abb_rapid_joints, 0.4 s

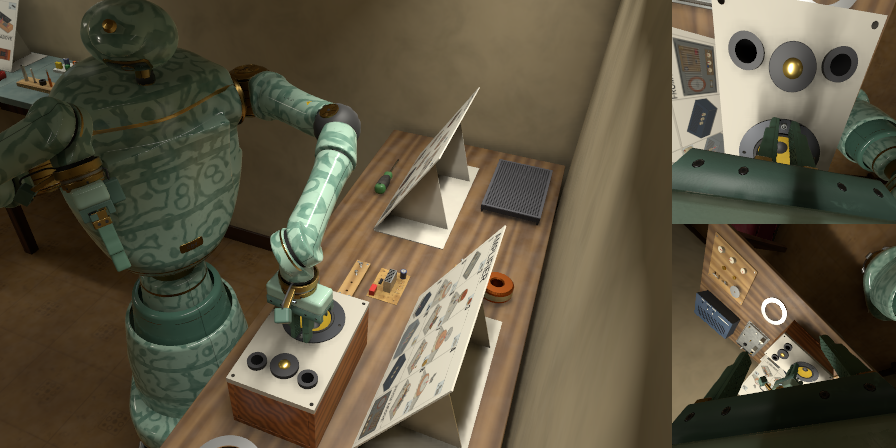R joints 121 59 -72 135 -125 125 134, 400 -226 368, 42 2 -91, -89 19 -40, 96. L joints 109 4 -112 68 -100 88 -35, 560 8 146, 0 0 -100, -93 -35 0, 15. Torso joints 271. Base. Camera 1134 -411 963, -59 52 -62, 66 76 0
T_ROB_R: MoveAbsJ [120.7,59.5,-72.0,135.2,-124.9,125.1,133.6], vmax, fine, tool0;
T_ROB_R: g_MoveTo 96.3;
T_ROB_L: MoveAbsJ [109.0,3.9,-111.7,68.0,-99.6,88.2,-34.8], vmax, fine, tool0;
T_ROB_L: g_MoveTo 14.8;
Set_torso [270.7];
Set_base [0.0,0.0,0.0];

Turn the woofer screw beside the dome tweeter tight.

T_ROB_L: MoveAbsJ [108.0,4.4,-109.8,68.3,-102.4,89.7,19.2], vmax, fine, tool0;
Set_base [0.0,-0.1,0.0];
